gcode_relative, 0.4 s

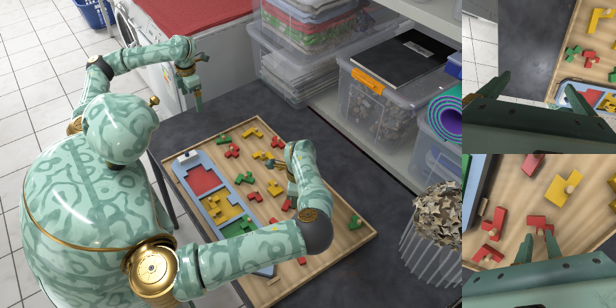R 586 -104 55, -1 1 -100, 69 73 0, 25. L 494 383 170, 0 0 -100, -1 -100 0, 110. Base. Camera 131 -606 1014, 30 60 -74, 85 -52 -7

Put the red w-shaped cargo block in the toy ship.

T1 G91 G1 X0.8 Y1.1 Z-3.2 A-0.2 B0.0 C-0.2 S25.5
